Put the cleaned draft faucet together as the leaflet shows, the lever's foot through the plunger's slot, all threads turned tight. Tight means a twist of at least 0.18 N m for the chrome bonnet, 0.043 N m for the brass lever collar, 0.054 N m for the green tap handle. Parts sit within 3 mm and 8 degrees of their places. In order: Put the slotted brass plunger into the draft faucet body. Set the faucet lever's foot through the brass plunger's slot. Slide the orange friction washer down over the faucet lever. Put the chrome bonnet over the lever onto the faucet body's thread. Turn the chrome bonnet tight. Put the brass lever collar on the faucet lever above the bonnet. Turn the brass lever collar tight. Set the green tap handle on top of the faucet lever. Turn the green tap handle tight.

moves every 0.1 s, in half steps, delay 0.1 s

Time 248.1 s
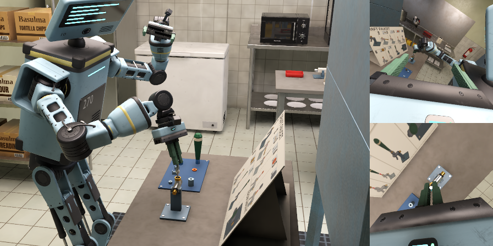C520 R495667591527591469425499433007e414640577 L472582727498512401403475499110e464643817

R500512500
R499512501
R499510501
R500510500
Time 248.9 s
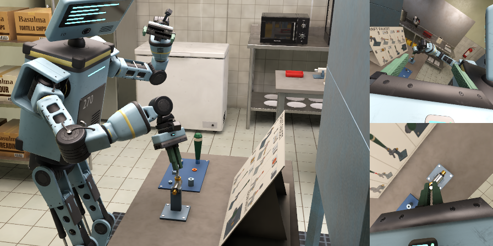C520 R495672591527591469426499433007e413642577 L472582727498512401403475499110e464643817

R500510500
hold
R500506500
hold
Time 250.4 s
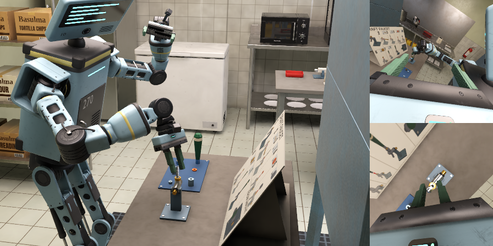C520 R495673591527591469425499433028e412642577 L472582727498512401403475499110e464643817

hold
R501474504500498500503
R504450516500496500500
R512444554501484501500e533474515
R520458596503472506500e547468524
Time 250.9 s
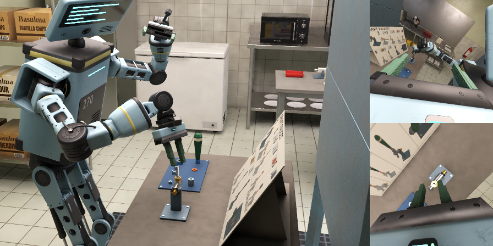C520 R496665596528592471430499429031e416639578 L472582726498512401403475499110e464643817

R528486619503460506500e551484534
R531518627503452503500e547508541
R531542627503448500500
R528552624503448500500
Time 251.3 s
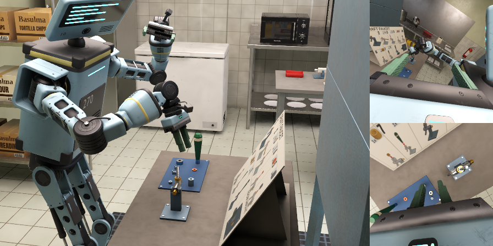C520 R503667623534593484458499409031e427638587 L472582727498512401403475499110e464643817

R525562618501448499500
R527570614500448494500
R526576607499452493500
R523578596499456493500
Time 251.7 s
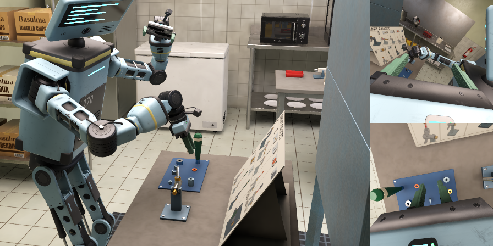C520 R510682648539592498495500400031e434646597 L472582727498512401403475499110e464643817

R518574579500468494500
R512566557502482496500
R509552533500492497500
R505540517
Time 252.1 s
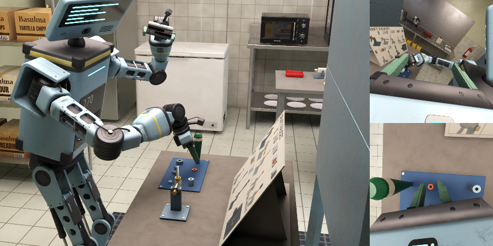C520 R513696661542591504511499401031e436652605 L472582727498512401403475499110e464643817

R501522507
hold
hold
hold
hold
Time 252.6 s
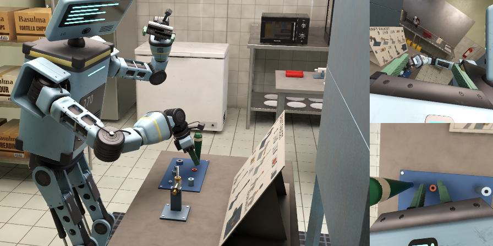C520 R513699662542591504511500401031e436654605 L472582727498512401403475499110e464643817

R497516500501498499500
R496532498
R496538498
R500530500
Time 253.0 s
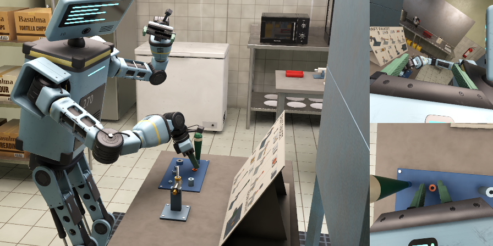C520 R512705662542590505512500401031e434656605 L472582727498512401403475499110e464643817

R500518500
R500506500
hold
hold
R500500500501500501469
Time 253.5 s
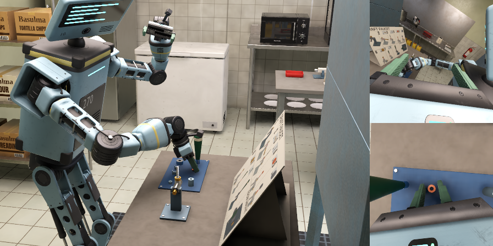C520 R512706662543590505512500401031e434657606 L472582727498512401403475499110e464643817

hold
R500500500500500500500
hold
hold
hold
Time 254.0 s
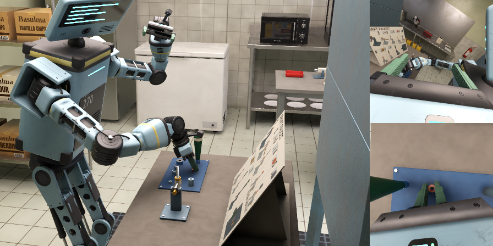C520 R512706662542590506512501401018e434657606 L472582727498512401403475499110e464643817

R496476487
R493452469500502500500
R488432434500508500500
R481426406500512503500
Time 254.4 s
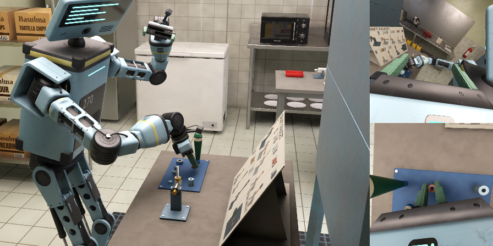C520 R511697655543590504510500400018e432653599 L472582727498512401403475499110e464643817

R476424389500516503500
R476428383500520500500
R476430380500520500500
R476432380499520501500
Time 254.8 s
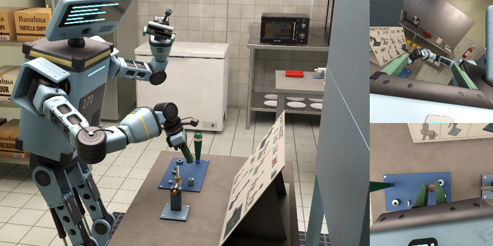C520 R505681629542591499496500400018e421645584 L472582727498512401403475499110e464643817

R476434380500520500500
R475438379500520500500
R476446386500516500500e448460456
R478456397500512500500
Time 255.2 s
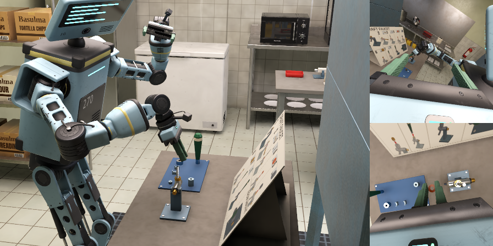C520 R499668604542591493482500402018e410636574 L472582727498512401403475499110e464643817

R483478420500508500500
R491500449
R497508476
hold
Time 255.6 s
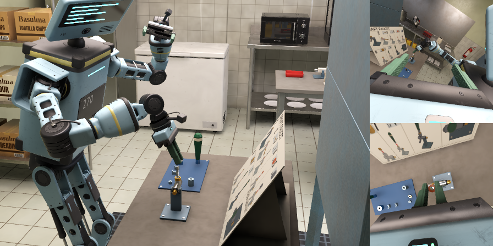C520 R496666591541591491479500402018e403634570 L472582727498512401403475499110e464643817

hold
hold
R500500500
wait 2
R500502500
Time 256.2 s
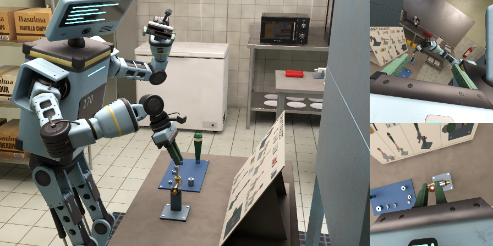C520 R496665591542591491479500402018e403634570 L472582727498512401403475499110e464643817

R500508500499500501500
R500512500
R500512500
R500510500
